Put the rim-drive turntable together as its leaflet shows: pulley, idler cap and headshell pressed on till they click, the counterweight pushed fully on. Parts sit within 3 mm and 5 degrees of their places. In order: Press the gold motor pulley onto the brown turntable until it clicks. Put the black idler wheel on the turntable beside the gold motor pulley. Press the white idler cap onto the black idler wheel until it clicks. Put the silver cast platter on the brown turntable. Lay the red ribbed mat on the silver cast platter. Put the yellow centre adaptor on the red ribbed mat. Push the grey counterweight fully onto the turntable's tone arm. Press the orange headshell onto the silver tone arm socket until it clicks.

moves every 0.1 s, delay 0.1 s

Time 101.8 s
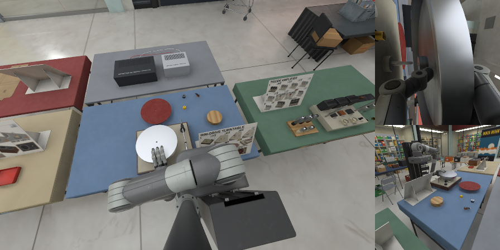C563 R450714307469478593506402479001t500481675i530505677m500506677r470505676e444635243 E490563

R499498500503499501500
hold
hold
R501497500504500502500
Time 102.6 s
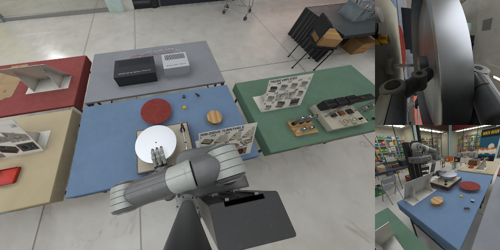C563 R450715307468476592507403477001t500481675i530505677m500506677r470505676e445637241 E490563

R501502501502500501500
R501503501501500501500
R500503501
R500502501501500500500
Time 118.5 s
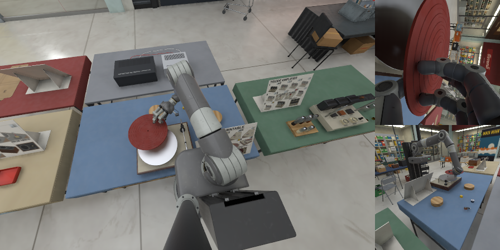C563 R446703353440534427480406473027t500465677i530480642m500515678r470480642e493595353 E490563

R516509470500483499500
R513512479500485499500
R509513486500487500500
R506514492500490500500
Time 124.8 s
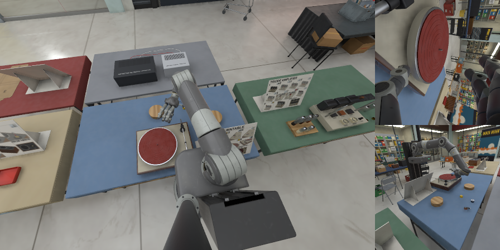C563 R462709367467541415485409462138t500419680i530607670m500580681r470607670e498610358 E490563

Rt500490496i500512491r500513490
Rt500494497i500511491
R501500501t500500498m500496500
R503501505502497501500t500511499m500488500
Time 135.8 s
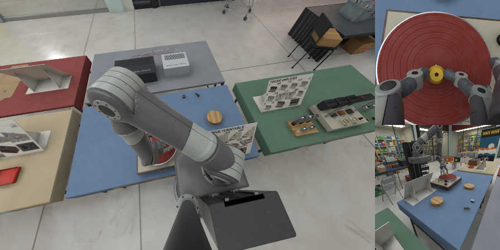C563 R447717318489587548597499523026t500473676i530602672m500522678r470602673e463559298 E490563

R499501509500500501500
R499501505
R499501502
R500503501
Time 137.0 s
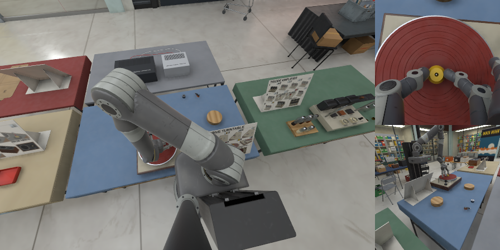C563 R446721321488587548597500523026t500473676i530602672m500521678r470602673e461563300 E490563

R501508500
R500507500
R500505500m500492497
Rt500506498i500498501m500491497r500497501
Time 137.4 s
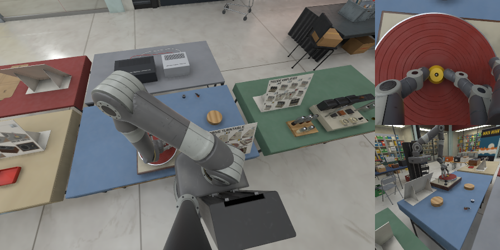C563 R446723321489587548597500523025t500473676i530602672m500521678r470603672e460565301 E490563

R501502500500500501500t500507498i500496502m500489496r500495502
Rt500508498i500495503m500488496r500494503
Rt500509497i500495503m500487495r500493503
Rt500507498i500498501m500489497r500495503
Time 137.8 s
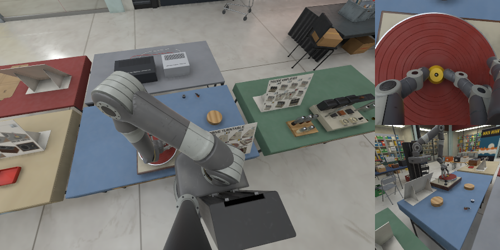C563 R446723321489587548597500523025t500473676i530597675m500521677r470602672e460565301 E490563

Rt500502499i500501499m500497499r500499501
Rt500499500i500503498m500501500r500501500
Rt500498500m500502500
Rt500497500m500503500
Rt500495500m500504500
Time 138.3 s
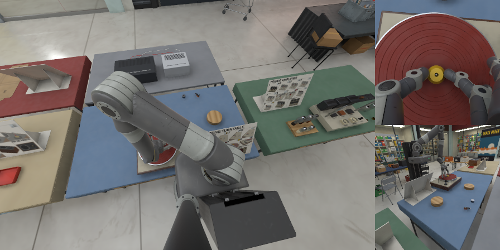C563 R446723321489587548597500523029t500471676i530599674m500523678r470603672e459565301 E490563

Rt500492500i500512494m500510500r500507496
Rt500492500i500515491r500512493
Rt500492500i500516490m500506500r500521485
R500501500t500498500i500514489r500518485
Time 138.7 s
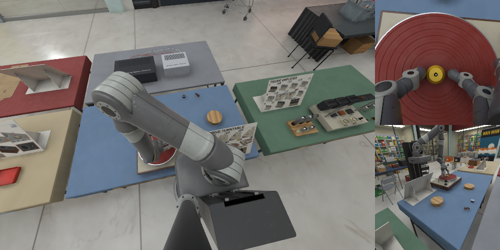C563 R446723321489587548597500523046t500463676i530613666m500532678r470616664e459565301 E490563

R500499499t500501500i500511492r500510491
R501493498t500503500i500507494
R501486496
R501479494
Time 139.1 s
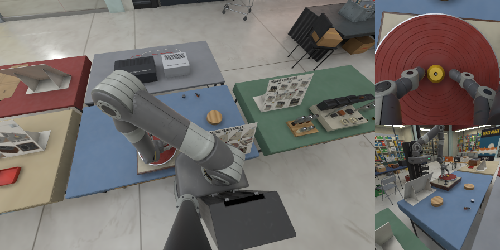C563 R447720320488587548597501523045t500464676i530622660m500533678r470623659e461562300 E490563

R501477494i500503497
R501485496i500503497
R501495499i500503497
hold
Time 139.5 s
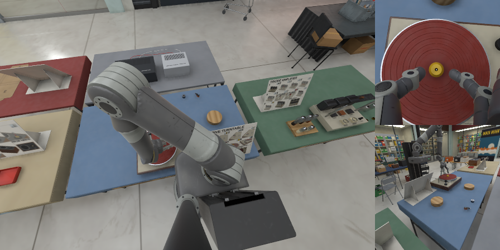C563 R447714319488587548597501523044t500465676i530618662m500533678r470623659e465556297 E490563

Ri500503497
R501500502t500496500i500503497m500505500
R505497512t500488500m500512500
R510494524i500505496
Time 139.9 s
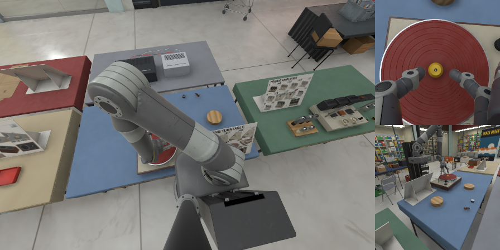C563 R448713321488587548597500523052t500462676i530616665m500537678r470623659e466555298 E490563

R515492538
R519492547
R520495551i500505496
R520497552501501500500i500504496
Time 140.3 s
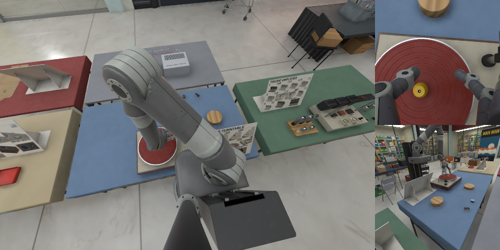C563 R455710340488587548597500523067t500454676i530621660m500544678r470623659e474552308 E490563

R520500551503503500500
R519502551504504500500
R518505551504504500500
R518508551504504500500i500501499
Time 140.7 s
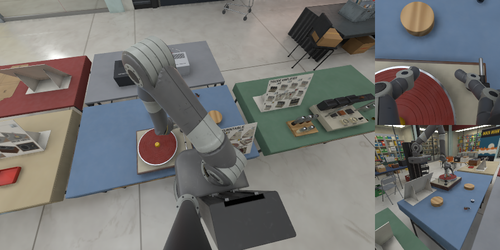C563 R463711363491585552598499519068t500453676i530624657m500544678r470623659e480555319 E490563

R518510550505504500500
R517511550505504501500
R516513550505504501500
R517514550504504500500
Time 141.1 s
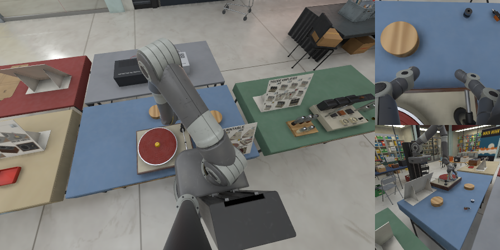C563 R471716386494581558599499512068t500453676i530625657m500544678r470623659e483563331 E490563

R517514550504504500500
R516515549504504500500
R516516549504504500500
R515516549504504501500
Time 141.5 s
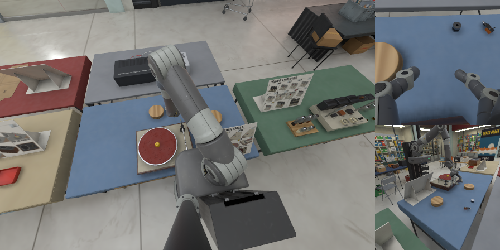C563 R478723408498578563600498506068t500453676i530625657m500544678r470623659e486574341 E490563

R516516549504504501500
R516516549504504500500
R515516549504503500500
R515516549504503500500
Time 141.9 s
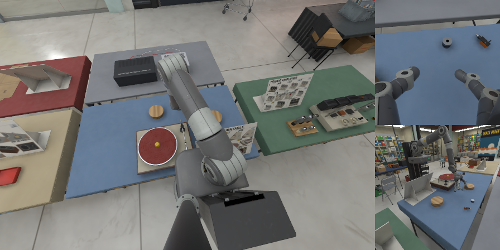C563 R487732433502574568600498500068t500453676i530625657m500544678r470623659e490587349 E490563

R514515545503503500500e512530516
R512513540503502500500e513527514
R509509531503501501500e508522509
R506507521502501501500e504516505
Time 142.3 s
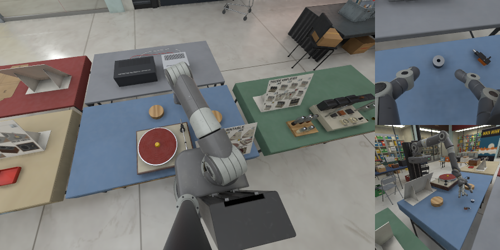C563 R491737448504571570600498497068t500453676i530625657m500544678r470623659e494599355 E490563

R503503510e502509503
Re501502501
R499500500
hold
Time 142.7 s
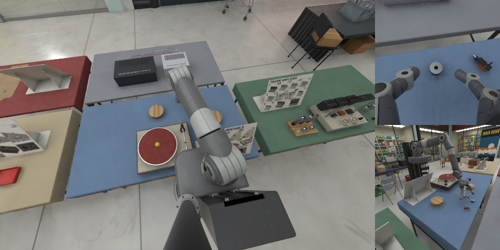C563 R492738451504571571600498496068t500453676i530625657m500544678r470623659e494602356 E490563

R499502501t500504500m500496500r500502498
R499512506t500505500m500495500
R500523512t500505500
R501528513t500505500m500495500
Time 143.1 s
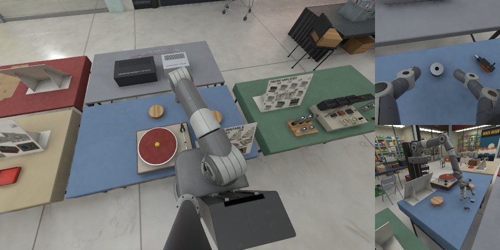C563 R492743454504571571600498496060t500457676i530625657m500540678r470622660e494608357 E490563

R500525512t500505500m500495500
R500518509t500505500m500495500
R500512506t500505500m500495500
R500506503t500505500m500495500
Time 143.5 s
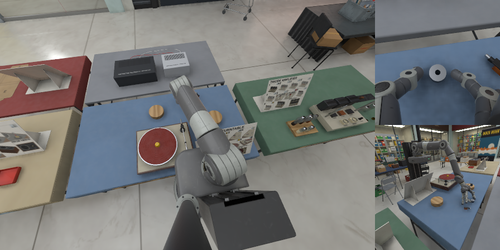C563 R492752458504571571600498496050t500462676i530625657m500535678r470622660e495619357 E490563

Rt500505500m500495500
Rt500505500m500495500
Rt500505500m500495500
Rt500505500m500495500
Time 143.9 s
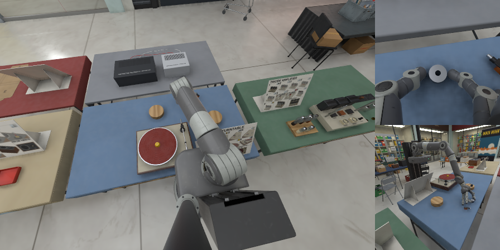C563 R492752458504571571600498496038t500468676i530625657m500529678r470622660e495619357 E490563

Rt500505500m500496500
Rt500505500m500495500
Rt500505500m500501500
Rt500503499i500500501m500494498
Rt500511496i500495504m500481493r500499500
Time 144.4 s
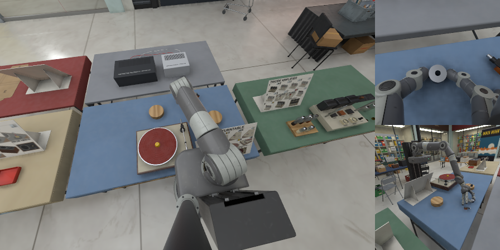C563 R492752458504571571600498496032t500472676i530625657m500527678r470622660e495619357 E490563

Rt500519493i500493506m500468487r500496503
R500498499t500522491i500490509m500466485r500493506
R499490495500500500500t500522491i500493505r500492506
R499481491i500495504r500492506
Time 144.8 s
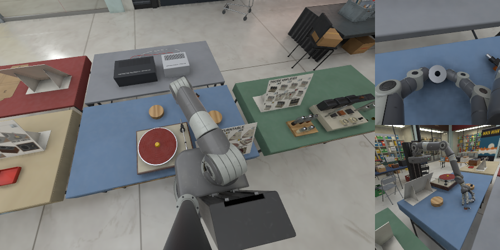C563 R492751457504571571600498496027t500474675i530614666m500524677r470616664e494617357 E490563

R500474488i500494504m500467486
R501474488i500493504r500494504
R500484493
Ri500495503r500497502
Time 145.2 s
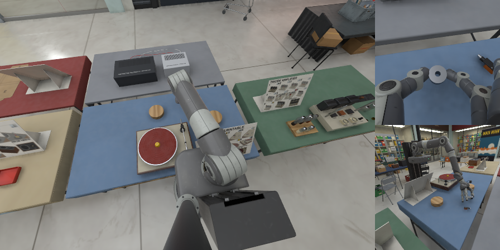C563 R492741453504571571600498496027t500474675i530606671m500524677r470608670e494606356 E490563

Ri500494503r500497501
hold
Rr500498501 B501500500
Ri500496502r500495503 B510500500
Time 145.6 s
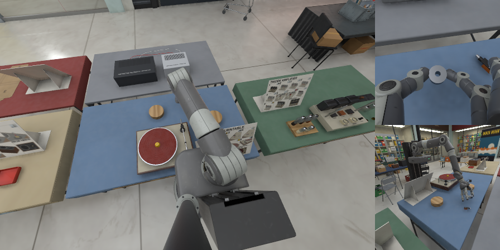C563 R492741452504571571600498496027t500474675i530600674m500524677r470604672e493606356 E490563

B524500500
B535500500
R500502502 B535500500
B524500500
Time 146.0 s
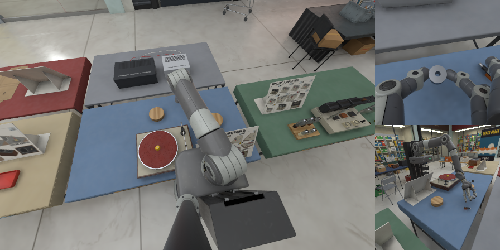C563 R492741452504571571600498496027t500474675i530597676m500524677r470600675e493606357 E490563

hold
hold
hold
hold
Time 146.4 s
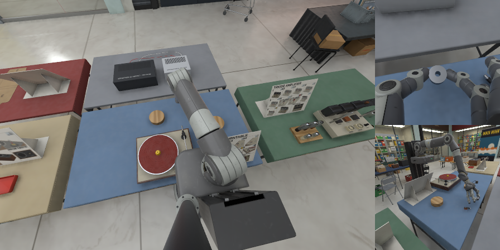C563 R492740453504571571600498496027t500474675i530597676m500524677r470600675e493605356 E490563

hold
hold
hold
hold
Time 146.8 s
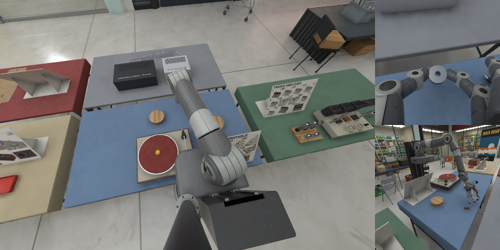C563 R492741452504571571600498496027t500474675i530597676m500524677r470600675e493605356 E490563

hold
hold
R500494492496499500500
R499489484491499499500
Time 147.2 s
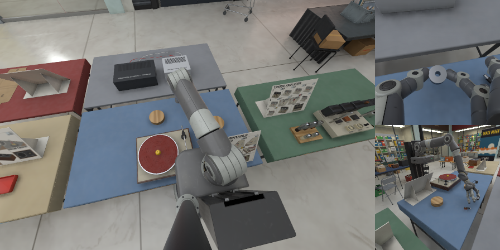C563 R492741452504571570600498496027t500474675i530597676m500524677r470599675e494604356 E490563

R499485477486499499500
R497485472482498498500
R496485470481497498500
R495486469481498499500
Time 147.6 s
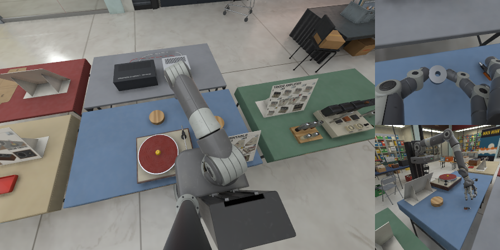C563 R491735441504585553600495500027t500474675i530597676m500524677r470599675e490592351 E490563

R496487468480498498500e477488482
R495488468480497498500e478493484
R494489468480498498500e485496489
R495490468480498498500e492497493
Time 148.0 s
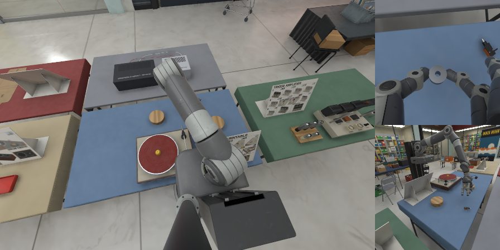C563 R489730427504596528600494505027t500474675i530597676m500524677r470599675e483587345 E490563

R496491468480497498500
R497490468480497498500
R496489467480498498500
R497489467480498498500
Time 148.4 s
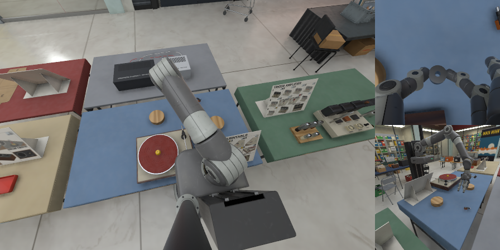C563 R487726412507600499599494510027t500474675i530597676m500524677r470599675e482586344 E490563

R497490467480497498500
R498490467480497498500
R499489466480498498500
R500489466480498499500
